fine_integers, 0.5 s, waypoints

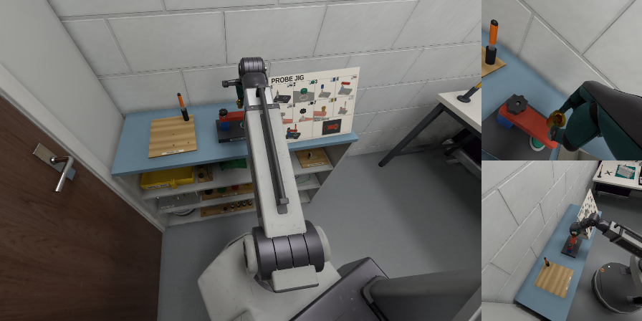R 625 -210 178, 1 0 -100, 94 -34 1, 7, tips 15 29 122, 15 69 123, 7 33 70, -8 29 64, -17 31 57. Camera 18 134 690, 51 -29 -81, -49 -87 0
62540,-21015,17773,25663,18090,113,736,1481,2868,12151,1484,6944,12292,704,3264,6983,-754,2892,6427,-1707,3134,5657

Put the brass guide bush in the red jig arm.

61641,-23448,15097,25767,18079,31,0,1606,4346,11661,1692,5397,11998,693,3276,6986,-768,2913,6346,-1647,3109,5768
